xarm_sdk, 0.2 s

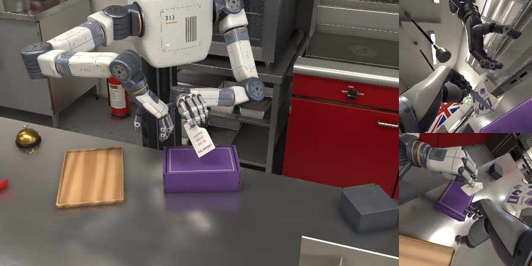R 506 -276 196, -9 -22 -97, 45 86 -24, 58, tips 15 11 124, 21 83 126, 4 84 125, -13 84 121, -27 86 109. L 525 -138 196, 93 -3 -37, -35 25 -90, 0, tips 15 -48 123, 24 -52 126, 4 -50 124, -12 -47 122, -28 -49 110. Camera 1658 -684 921, -77 38 -52, 44 90 1
right.set_servo_cartesian([505.9, -275.5, 195.7, -166.3, 0.9, 152.8])
right.set_gripper_position(510)
right.move_thumb(15.2, 10.7, 124.4)
right.move_index(20.9, 82.9, 125.8)
right.move_middle(4.3, 83.6, 125.5)
right.move_ring(-13.0, 84.0, 121.3)
right.move_little(-27.3, 86.2, 109.0)
left.set_servo_cartesian([524.9, -138.1, 195.7, -112.4, 12.6, -97.1])
left.set_gripper_position(0)
left.move_thumb(15.1, -48.0, 122.6)
left.move_index(24.3, -52.3, 125.6)
left.move_middle(4.1, -49.7, 124.4)
left.move_ring(-12.5, -47.4, 121.8)
left.move_little(-27.7, -49.3, 109.6)

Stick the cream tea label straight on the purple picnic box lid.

right.set_servo_cartesian([505.9, -275.7, 195.6, -166.3, 0.9, 152.8])
right.set_gripper_position(511)
right.move_thumb(15.3, 10.5, 124.4)
right.move_index(21.0, 83.3, 125.1)
right.move_middle(4.3, 82.9, 125.8)
right.move_ring(-13.0, 84.2, 121.3)
left.set_servo_cartesian([525.1, -138.1, 195.5, -112.4, 12.6, -97.1])
left.move_thumb(15.2, -44.9, 122.5)
left.move_index(24.9, -54.8, 125.5)
left.move_middle(4.1, -52.7, 124.5)
left.move_ring(-12.5, -50.4, 121.8)
left.move_little(-27.7, -52.3, 109.6)
